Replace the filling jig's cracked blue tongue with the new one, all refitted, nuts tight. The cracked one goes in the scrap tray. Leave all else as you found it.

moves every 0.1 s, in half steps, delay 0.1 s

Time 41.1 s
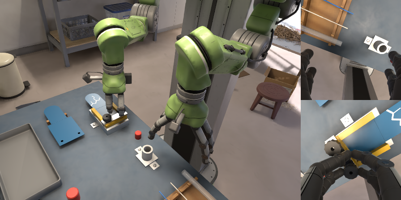C539 R478621393500600500487500599000t518495646i518508646m482519646r482480646e499569466 L525607347500600500412500548126t518574647i518426647m482426647r482574647e575566402

R502480501t500502499
R500480503
R502486501
hold
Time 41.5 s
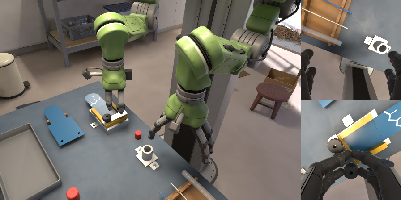C539 R478616393500600500487500599000t518495646i518508646m482519646r482480646e499567466 L525607348500600500412500548126t518574647i518426647m482426647r482574647e575566402

hold
hold
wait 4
R501494486500522500500
R505490466500546500500
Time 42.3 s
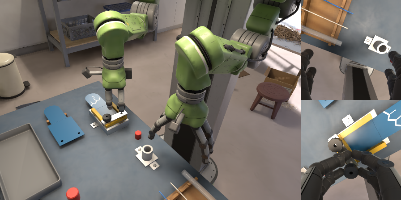C539 R478616393500600500487500599000t518495646i518508646m482519646r482480646e499567466 L525607348500600500412500548126t518574647i518426647m482426647r482574647e575566402

R508492441500574500500
R511498427500594500500
R511508419499604502500
R509518425499598502500
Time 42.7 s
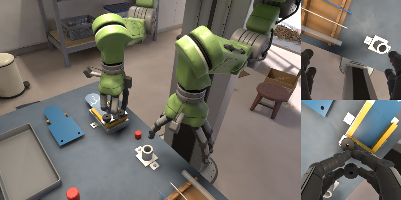C539 R480616380500600501544500590000t518495646i518508646m482519646r482480646e496571451 L525607348500600500412500548126t518574647i518426647m482426647r482574647e575566402

R506540450498568499500t500502499i500497499
R504560478498534499500
R502568497497512500500
R500558503
